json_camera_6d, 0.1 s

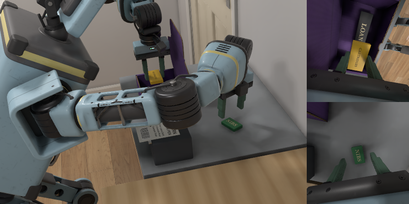R 232 21 1469, 2 79 61, 82 -36 44, 65. L 4 -90 1621, 10 86 51, -98 18 -11, 41. Base. Camera 854, -11 -85 -51
{"right": {"position": [0.232, 0.021, 1.469], "rotation": [-0.570, -0.491, 0.658, 0.821, -0.361, 0.442], "gripper": 0.065}, "left": {"position": [0.004, -0.090, 1.621], "rotation": [0.182, 0.484, -0.856, -0.978, 0.182, -0.105], "gripper": 0.041}, "base": [0.000, 0.000, 0.000]}

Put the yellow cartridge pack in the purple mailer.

{"right": {"position": [0.232, 0.021, 1.469], "rotation": [-0.570, -0.492, 0.658, 0.821, -0.360, 0.442], "gripper": 0.065}, "left": {"position": [0.004, -0.087, 1.622], "rotation": [0.181, 0.485, -0.856, -0.978, 0.181, -0.104], "gripper": 0.038}, "base": [0.000, 0.000, 0.000]}
